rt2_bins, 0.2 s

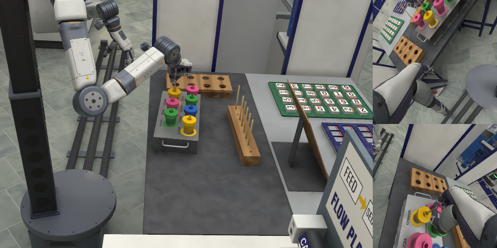R 450 -191 162, 6 5 -100, 70 71 8, 0, tips 18 38 106, 19 54 108, 7 45 63, -11 43 56, -22 42 51. L 266 83 130, -23 18 -96, -78 55 29, 96, tips 15 12 123, 21 -106 124, 4 -106 125, -13 -107 122, -28 -104 102. Base. Camera 1 -1544 953, 29 77 -57, 95 -30 7

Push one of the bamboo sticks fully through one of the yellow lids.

0 128 128 128 128 128 128 255 124 107 144 122 148 148 128 128 128 128 128 128 128 128 128 128 128 128 128 128 128 0 128 128 128 128 128 128 128 128 128 128 128 128 128 128 128 128 128 128
